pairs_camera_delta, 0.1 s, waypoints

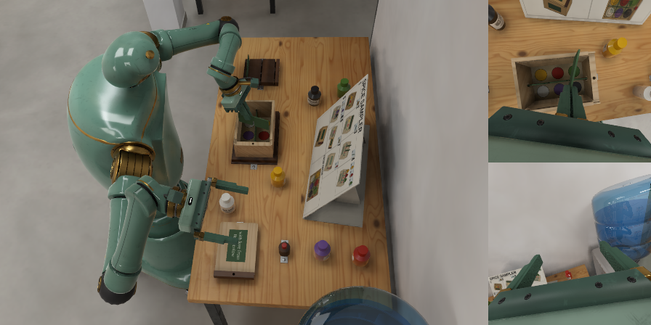R -13 115 1045, 98 19 -2, -18 87 -45, 110. L 13 -160 1625, 41 62 67, -40 78 -48, 2. Base. Camera 2264, -8 -55 -83

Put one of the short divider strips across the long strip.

R: position x=+0 y=+0 z=+0 | L: position x=+1 y=+3 z=+6 rotation rx=+0.1 ry=+0.1 rz=+0.0 grip=-2 | base forward=+0 left=-1 turn_left=-0.1
